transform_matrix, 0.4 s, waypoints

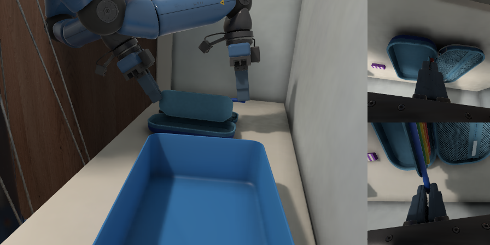R 590 21 99, 16 -23 -96, 12 97 -21, 8. L 370 41 76, 57 -6 -82, 13 99 1, 1. Base. Camera 506 -757 317, -7 93 -36, 99 9 4
right matrix: -0.979 0.123 0.165 0.590 0.084 0.970 -0.227 0.021 -0.188 -0.208 -0.960 0.099; gripper: 0.008
left matrix: -0.813 0.127 0.568 0.370 0.111 0.992 -0.062 0.041 -0.571 0.013 -0.821 0.076; gripper: 0.001
base: 0.000 0.000 0.000

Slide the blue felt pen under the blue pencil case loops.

right matrix: -0.980 0.114 0.164 0.584 0.075 0.971 -0.226 0.022 -0.185 -0.209 -0.960 0.099; gripper: 0.023
left matrix: -0.812 0.130 0.568 0.370 0.115 0.991 -0.063 0.040 -0.572 0.015 -0.820 0.076; gripper: 0.000
